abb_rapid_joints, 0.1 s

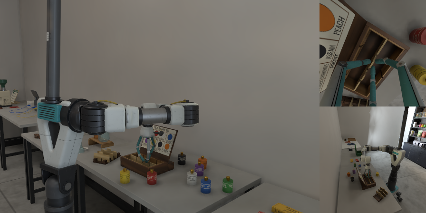R joints 94 39 -96 99 -91 79 71, 521 -78 63, 4 8 -100, -98 19 -2, 16, tips 0 -15 199, 12 7 199, -12 7 200. Torso joints 310. Base. Camera -657 -987 610, 81 56 -16, 57 -82 1
MoveAbsJ [93.9,39.3,-96.4,99.2,-91.0,78.6,71.1], vmax, fine, tool0;
g_MoveTo 15.8;
Set_thumb [0.0,-14.5,199.4];
Set_index [12.2,7.3,199.4];
Set_middle [-12.1,7.3,199.5];
Set_torso [310.4];
Set_base [0.0,0.0,0.0];

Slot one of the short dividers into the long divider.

MoveAbsJ [94.7,39.4,-96.0,99.4,-90.3,79.4,71.1], vmax, fine, tool0;
g_MoveTo 19.3;
Set_thumb [0.0,-17.5,199.4];
Set_index [15.2,8.3,199.4];
Set_middle [-15.1,8.3,199.5];
Set_base [0.1,-0.1,0.0];
